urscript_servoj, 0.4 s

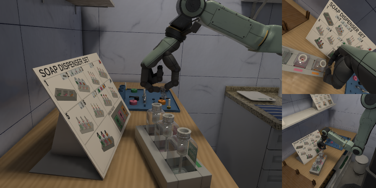R joints -24 -2 113 -3 -88 3, 463 178 174, -22 -11 -97, 91 33 -24, 5, tips 23 37 129, 25 70 131, 8 53 82, -13 49 73. Torso joints 834. Base. Camera 295 766 341, 36 -89 -28, -92 -39 4
servoj([-0.4155, -0.0287, 1.9639, -0.0517, -1.5368, 0.0493])
rq_move(245)
set_thumb([0.023, 0.037, 0.129])
set_index([0.025, 0.070, 0.131])
set_middle([0.008, 0.053, 0.082])
set_ring([-0.013, 0.049, 0.073])
set_torso([0.834])
set_base([0.000, 0.000, 0.0000])

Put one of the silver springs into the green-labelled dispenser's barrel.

servoj([-0.6605, 0.0429, 1.9714, -0.0900, -1.7069, 0.2248])
rq_move(252)
set_thumb([0.023, 0.040, 0.128])
set_index([0.025, 0.068, 0.130])
set_middle([0.008, 0.053, 0.083])
set_base([0.000, 0.000, 0.0003])
